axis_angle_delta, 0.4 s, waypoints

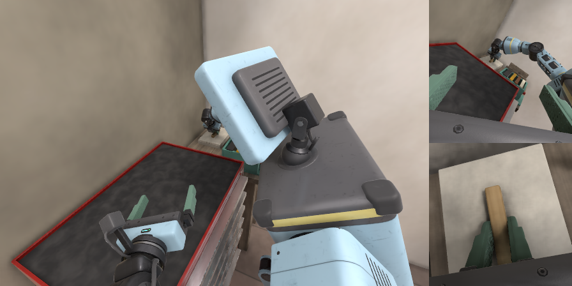R 532 -718 851, -10 -55 -83, -99 17 0, 20. L 402 171 1183, 22 -97 -7, -93 -23 28, 110. Base. Camera 210 441 1523, 23 -81 -53, -96 -27 -2

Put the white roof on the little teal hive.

right position: 0.0 0.0 3.5; rotation: 0.59 -0.06 0.80 0.1; gripper: 0.0
left position: 0.0 0.0 0.0
base: 0.0 0.0 0.0
